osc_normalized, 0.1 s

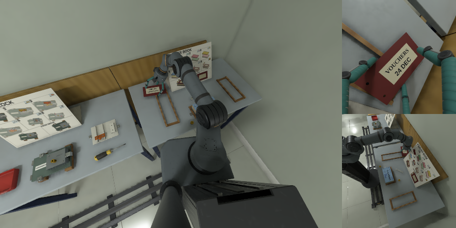R 679 227 28, -4 44 -90, -7 90 44, 128. Base. Camera 2 160 808, 47 -6 -88, -13 -99 0

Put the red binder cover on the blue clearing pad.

[-0.012, -0.001, 0.121, 0.000, 0.000, 0.000, -0.81, 0.000, 0.000, 0.000]
